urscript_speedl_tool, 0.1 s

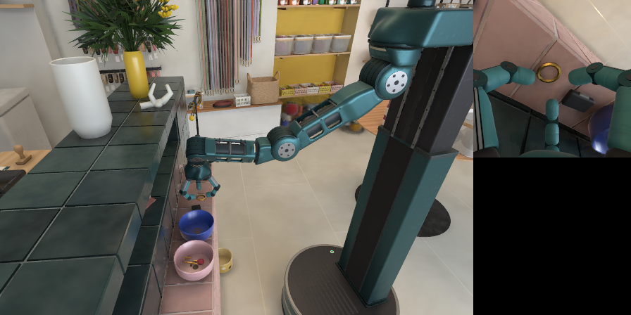R -137 619 763, 0 100 0, 23 0 -97, 46, tips 0 -32 137, 27 16 137, -27 15 137. Camera 642, 0 52 86, 100 0 0

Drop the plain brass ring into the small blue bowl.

speedl(in_tool([0.003, -0.021, 0.058, 0.00, 0.00, 0.00]), a=5)
rq_move(175)
set_thumb([0.000, 0.000, 0.000])
set_index([0.000, 0.000, 0.000])
set_middle([0.000, 0.000, 0.000])
